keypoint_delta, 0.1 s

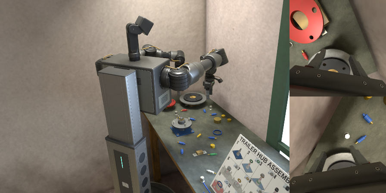R 402 880 1802, 0 100 0, -46 0 -89, 70. L 201 880 1908, -1 100 0, 46 0 89, 69. Base. Camera 971, -4 43 90, 100 9 0

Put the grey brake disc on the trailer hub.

R498504502 L499504501500500500499500501
